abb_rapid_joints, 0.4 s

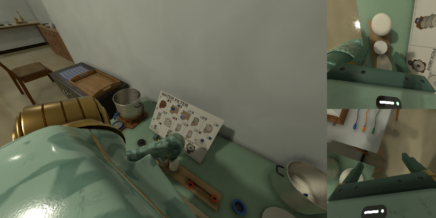R joints -22 39 23 129 49 -102 -97, 336 -512 248, 42 -43 -80, -71 -70 1, 110. L joints -9 19 -17 121 52 -136 -17, 271 273 106, 1 24 -97, 100 0 1, 71. Torso joints 411. Base. Head 52 44. Camera 93 64 731, 44 56 -70, 79 -62 0
T_ROB_R: MoveAbsJ [-21.7,39.4,22.9,128.6,48.9,-102.4,-96.6], vmax, fine, tool0;
T_ROB_R: g_MoveTo 110.0;
T_ROB_L: MoveAbsJ [-9.2,19.4,-17.3,121.4,52.0,-136.5,-16.9], vmax, fine, tool0;
T_ROB_L: g_MoveTo 70.7;
Set_torso [410.6];
Set_base [0.0,0.0,0.0];
Set_head [51.9,44.5];

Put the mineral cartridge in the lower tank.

T_ROB_L: MoveAbsJ [-9.5,22.8,-18.8,118.4,49.4,-128.7,-19.3], vmax, fine, tool0;
Set_base [0.0,-0.1,0.0];
